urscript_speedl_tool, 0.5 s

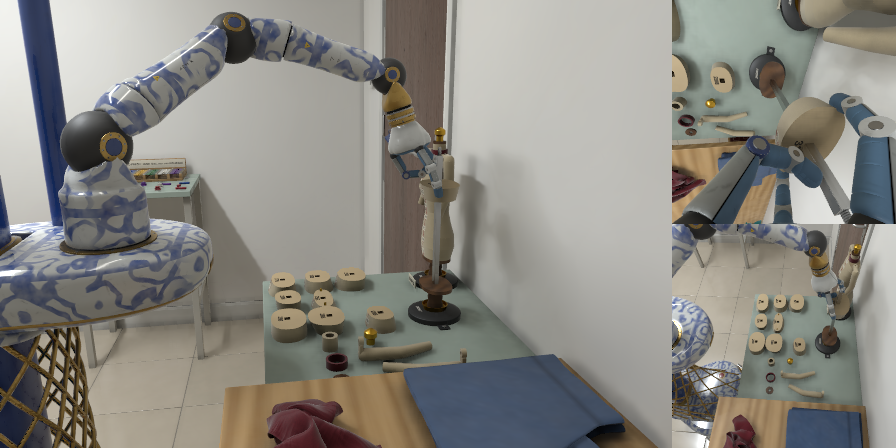R 186 239 1170, 30 95 -4, 94 -31 -18, 92, tips 0 27 98, 57 31 148, -61 33 147. Base. Camera 533, 0 26 97, 100 2 0

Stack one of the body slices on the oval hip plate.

speedl(in_tool([-0.004, -0.051, 0.166, 0.00, -0.01, 0.00]), a=5)
rq_move(117)
set_thumb([0.000, 0.000, 0.000])
set_index([0.000, 0.000, 0.000])
set_middle([0.000, 0.000, 0.000])
set_base([0.000, 0.000, 0.000])
